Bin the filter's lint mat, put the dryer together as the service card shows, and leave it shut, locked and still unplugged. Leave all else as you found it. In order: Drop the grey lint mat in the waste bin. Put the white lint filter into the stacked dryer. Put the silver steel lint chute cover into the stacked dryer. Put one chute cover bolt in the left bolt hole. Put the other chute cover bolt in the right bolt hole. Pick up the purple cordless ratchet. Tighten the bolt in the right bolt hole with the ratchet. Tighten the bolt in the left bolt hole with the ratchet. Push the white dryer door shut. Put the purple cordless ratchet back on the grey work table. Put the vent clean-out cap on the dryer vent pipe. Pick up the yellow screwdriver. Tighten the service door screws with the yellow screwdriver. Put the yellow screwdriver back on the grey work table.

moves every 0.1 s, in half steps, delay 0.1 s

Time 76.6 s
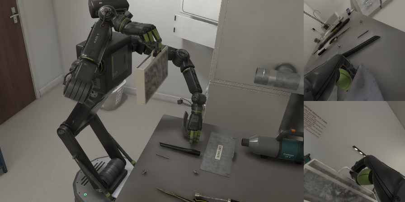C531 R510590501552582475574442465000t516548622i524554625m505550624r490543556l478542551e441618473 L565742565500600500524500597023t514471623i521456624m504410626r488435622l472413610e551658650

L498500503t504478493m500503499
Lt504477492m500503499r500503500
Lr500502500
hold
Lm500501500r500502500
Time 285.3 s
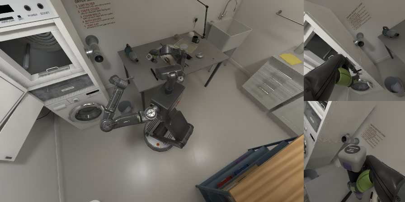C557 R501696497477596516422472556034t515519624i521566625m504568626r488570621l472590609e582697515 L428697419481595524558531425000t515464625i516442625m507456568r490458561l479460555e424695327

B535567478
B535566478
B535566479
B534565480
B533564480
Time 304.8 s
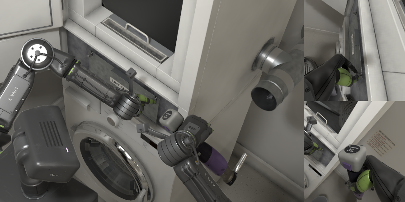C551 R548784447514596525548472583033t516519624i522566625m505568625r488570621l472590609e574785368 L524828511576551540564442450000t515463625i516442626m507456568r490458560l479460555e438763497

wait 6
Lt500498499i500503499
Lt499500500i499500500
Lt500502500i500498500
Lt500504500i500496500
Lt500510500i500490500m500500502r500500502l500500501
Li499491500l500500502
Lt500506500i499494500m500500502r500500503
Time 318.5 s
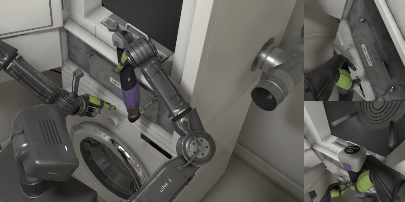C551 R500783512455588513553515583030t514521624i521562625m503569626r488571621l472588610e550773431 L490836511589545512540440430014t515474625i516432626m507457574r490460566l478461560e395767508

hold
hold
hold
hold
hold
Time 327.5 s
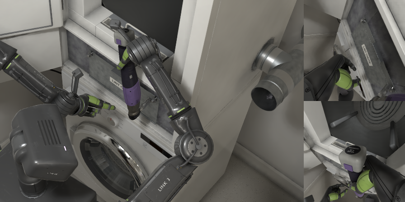C551 R501783515454588513553516583031t513520624i521563625m505569626r487571621l472588610e549774432 L489836511589545512540440430014t515474625i516432626m507457574r490460566l478461560e395767508

hold
hold
hold
Rt500534488r501493498
hold
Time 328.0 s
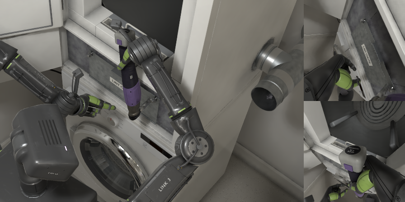C551 R501783515453588513553516583031t513520624i521563625m505569626r487571621l472588610e549774432 L489836511589545512540440430014t515474625i516432626m507457574r490460566l478461560e395767508

hold
hold
hold
hold
hold
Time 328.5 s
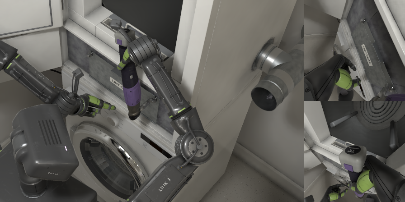C551 R501783515454588513553516583031t513520624i521563625m505569626r488571621l472588610e549774432 L489836511589545512540440430014t515474625i516432626m507457574r490460566l478461560e395767508

hold
Rt501534488r501494499
hold
hold
hold
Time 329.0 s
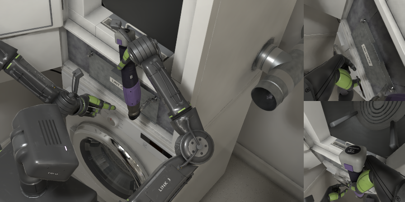C551 R501783515454588513553516583031t514520624i521563625m505569626r488571621l472588610e549774432 L489836511589545512540440430014t515474625i516432626m507457574r490460566l478461560e395767508

hold
R498492489t501532490i500497499m500484493
R493492484t501528492m500485494
R491492482t501526493i500498500r500494499
R491492482t501524494i500499500m500486495r500494499
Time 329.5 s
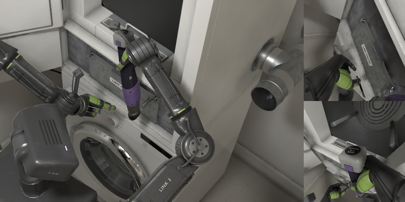C551 R500783513454588513553515583031t513520624i521564625m505570626r488572621l472588610e549774431 L490836511589545512540440430014t515474625i516432626m507457574r490460566l478461560e395767508

R494492487t501523494m500485494e499492496
Rt501522494e498494498
Rt501521495m500486495l500502499
Rr501495499
Rt502520495
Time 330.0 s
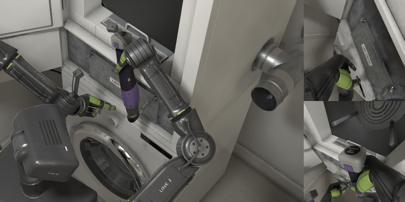C551 R499783512454588513553515583032t513520624i521565625m505569626r488572621l473587610e550773431 L490836511589545512540440430014t515474625i516432626m507457574r490460566l478461560e395767508

hold
hold
Rr500495499 L501482472506492503500t500511500i499490500
R501492494 L504464448509484506500t500514500i499486500
L513456433513480509500
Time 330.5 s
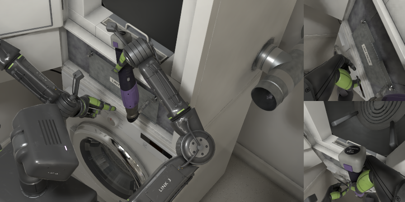C551 R499783512455588513553515583032t514520624i521565625m505569626r488572621l473586610e549773431 L490833506587546519545443431026t515481625i515425626m507457574r490460566l478461560e401763506

R505490493498502500500 L518458430512478511500i500494499
R505492495t502520495 L515464434512478511500
R503492496 L510470441513478509500
L518472450513480509500
R501492496500502498500 L529472457511480508500
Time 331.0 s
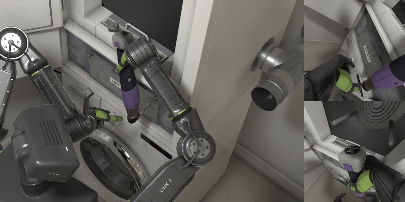C551 R500783511454588513554516583032t514520624i521565625m505569626r488572621l473586610e549773431 L494824491577550540563456436035t515488625i515419625m507457574r490460566l478461560e427751494

R503492496 L537478465511482508500
L539484475509486506500
R503492496498502500500 L534494490506490503500
L526506503504494503500
R498490498t502520495 L520512510e521520506
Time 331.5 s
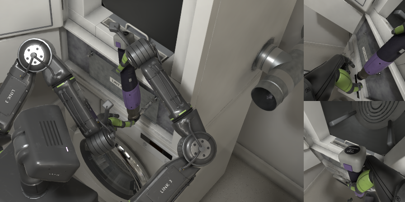C551 R501783511454588514555516582032t515520624i521565625m505569626r488571621l473587610e550773431 L503822487568551553573464441035t515488625i515419625m507457574r490460566l478461560e442750485

R498490498 L518512514e512532521
L518512514e509528518
R500492498498502498500 L518512514e508522512
R501490496 L518512514e509526514
R501492496 L516512511e509524514
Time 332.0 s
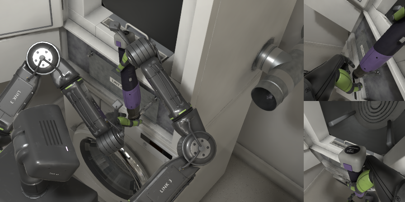C551 R501782511455588514556516581032t515520624i521565625m505569626r488571621l473587610e550772430 L509826491568551553573464441035t515488625i515419625m507457574r490460566l478461560e445758489

L509506506
hold
hold
hold
hold
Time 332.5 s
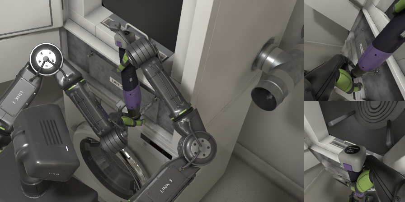C551 R501782511455588514556516581032t515520624i521565625m505569626r488571621l473587610e550772430 L510827492568551553573464441035t515488625i515419625m507457574r490460566l478461560e446759490

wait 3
L496498499
R496492497
L496498499
hold
hold
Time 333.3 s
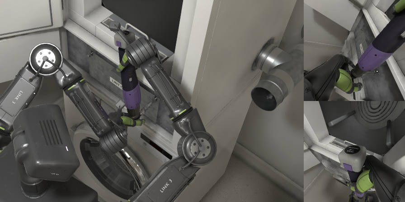C551 R501782511455588514556516581032t515520624i521565625m505569626r488571621l473587610e550772430 L510827493568551553573464441035t515488625i515419625m507457574r490460566l478461560e446759490

Rt502520496
Lt500493500i500505500
L495498495
L493500493i500505500
Lt500495500i500505500
L496498497t500496500i500505500
